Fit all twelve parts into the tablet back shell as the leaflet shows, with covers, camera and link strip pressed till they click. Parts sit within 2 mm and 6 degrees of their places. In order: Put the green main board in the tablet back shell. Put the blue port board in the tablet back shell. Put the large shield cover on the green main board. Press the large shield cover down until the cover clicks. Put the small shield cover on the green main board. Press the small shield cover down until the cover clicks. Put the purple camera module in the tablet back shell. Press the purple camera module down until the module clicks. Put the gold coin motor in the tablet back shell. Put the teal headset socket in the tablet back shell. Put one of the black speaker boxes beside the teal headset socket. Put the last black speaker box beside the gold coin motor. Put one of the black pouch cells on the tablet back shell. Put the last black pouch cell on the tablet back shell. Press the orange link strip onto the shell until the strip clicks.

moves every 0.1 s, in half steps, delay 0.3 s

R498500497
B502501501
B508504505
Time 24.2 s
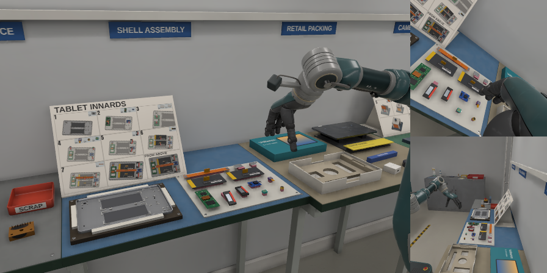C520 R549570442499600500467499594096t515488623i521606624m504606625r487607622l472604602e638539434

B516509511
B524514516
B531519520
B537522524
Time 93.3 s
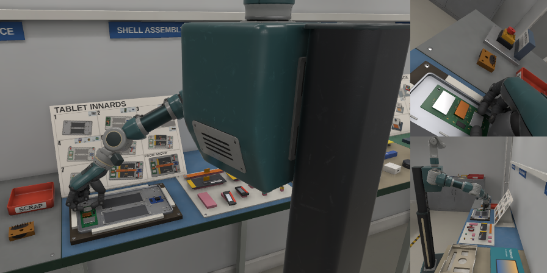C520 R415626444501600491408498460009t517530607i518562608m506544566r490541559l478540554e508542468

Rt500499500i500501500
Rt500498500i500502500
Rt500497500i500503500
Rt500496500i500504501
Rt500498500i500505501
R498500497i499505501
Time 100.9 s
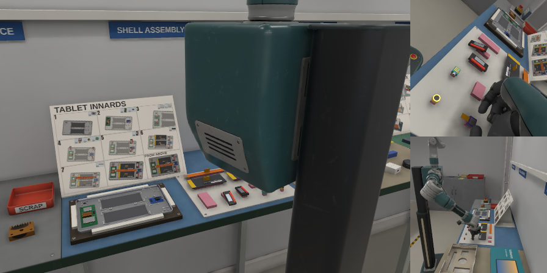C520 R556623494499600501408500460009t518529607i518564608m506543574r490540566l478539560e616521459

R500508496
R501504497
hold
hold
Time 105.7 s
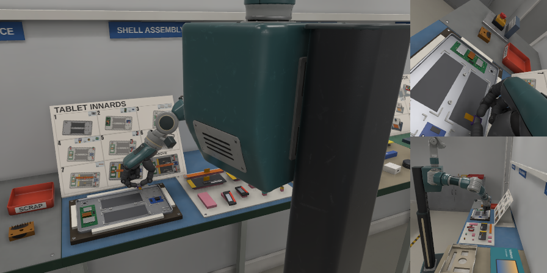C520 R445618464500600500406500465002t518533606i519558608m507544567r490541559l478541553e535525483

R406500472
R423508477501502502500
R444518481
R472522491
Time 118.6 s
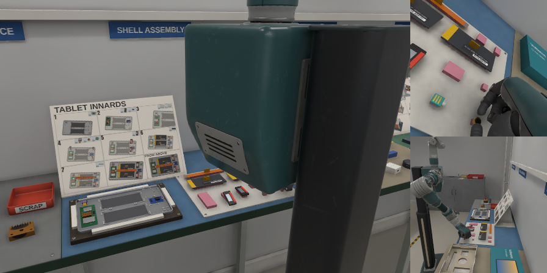C520 R563627478501600496469505595004t518533606i519560608m507544574r490540566l478539560e625515449

Rt500500499i500498499
Rt500502497i500497497m500500497r500500498l501500497
Rr500500497
Rt501504498i501496498m500500497r500500497
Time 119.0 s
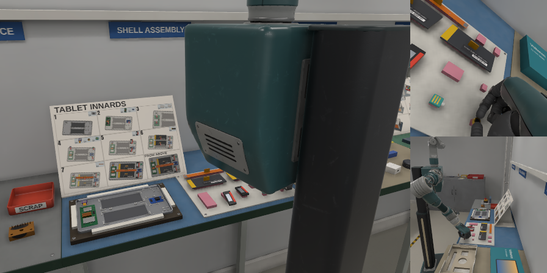C520 R563627478501600496469504595001t517534607i518556609m507544574r490540566l478539560e625515449

Rm500500497r500500497l500500498
Rt500503499m500500497l500500498
Rm500500497r500501498l500501498
R499496498
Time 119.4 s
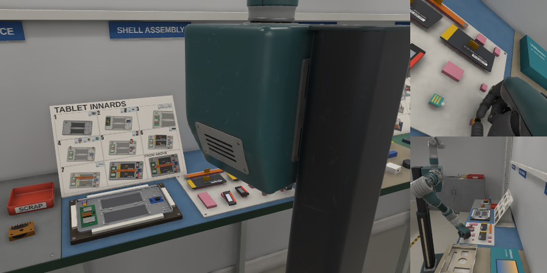C520 R563627478501600496469505595001t518534606i518556608m507544571r490540563l479539557e625515449

R499488498
R495474496m500500499r500501498l500501499
R486462492
R465464487
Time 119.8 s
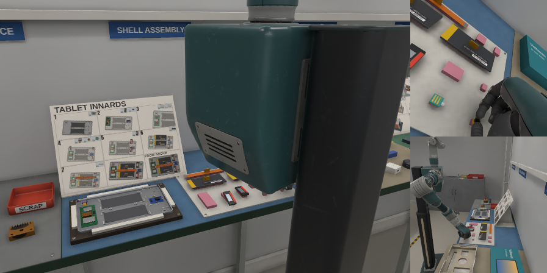C520 R563626478501600496469505595001t518534606i519556608m507544567r490540561l479540555e625515449

R438476480
R415490472
R403496470
R398498465
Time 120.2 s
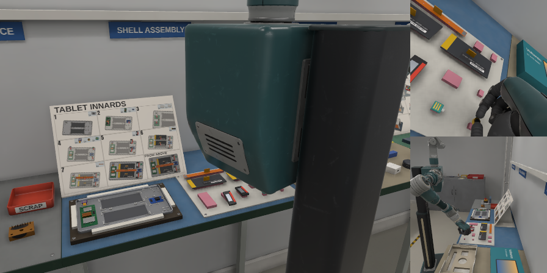C520 R560620477501600496469504595001t518534607i519556608m507544566r490541559l478541554e626513447

R397500464e423560571
R397500464e414562567
R398500465e402562559
R399502463
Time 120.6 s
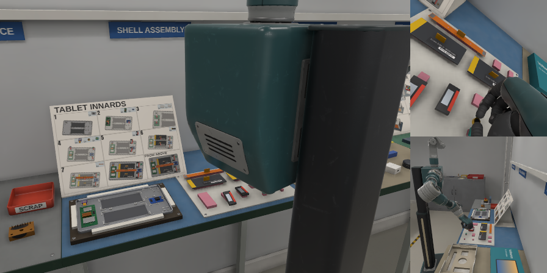C520 R540618470501600496469505595001t518534607i519556608m507544566r490541559l478541554e617524459

R398498465
R399500463
R399500463e385550523
R399500463e383542517
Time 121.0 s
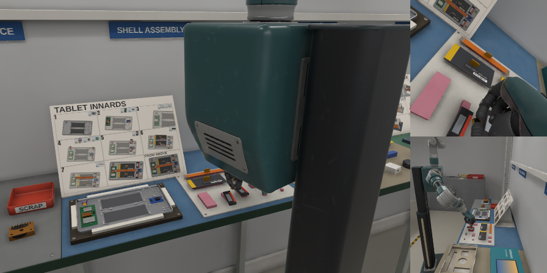C520 R518619463501600496469504595001t518534607i519556608m507544566r490541559l478541554e596537472

R400498464e387538506
R403498465e395534497
R408498467e403528490
R422506471e417524487
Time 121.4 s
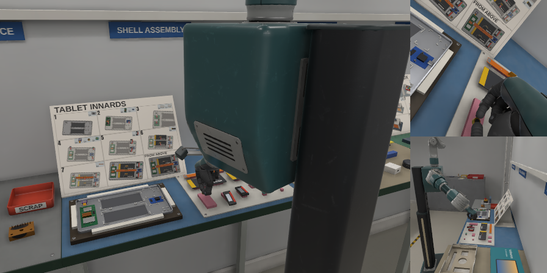C520 R496619456501600496469505595001t518534607i519556608m507544566r490541559l478541554e571549478

R439516477
R463520487
R484520493
R498516497
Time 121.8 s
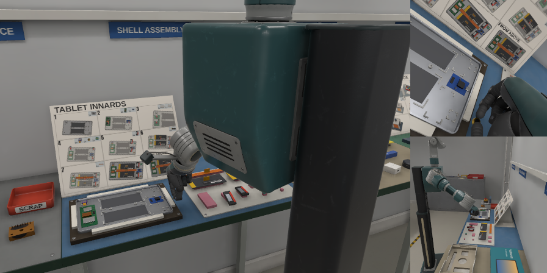C520 R477619449502600495469505595001t518534607i519556608m507544566r490541559l478541554e549555476

hold
hold
hold
hold
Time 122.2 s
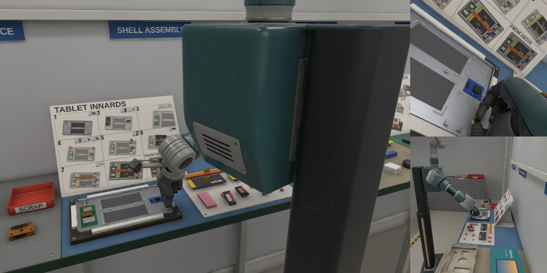C520 R472623447502600495469505595001t518534607i519556608m507544566r490541559l478541554e545558474

hold
R499504498501500502500
R498506497500500504500
R500508496500502504500
R501508497
R499508498501500502500
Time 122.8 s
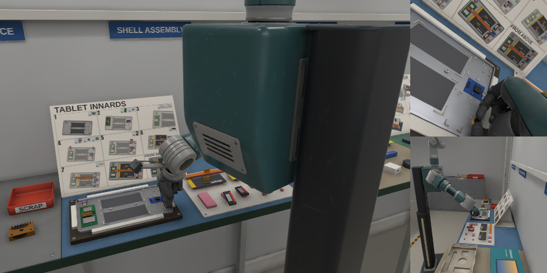C520 R472624447501600496469504595001t518534607i519556608m507544566r490541559l478541554e545559474

R499508498
hold
hold
hold
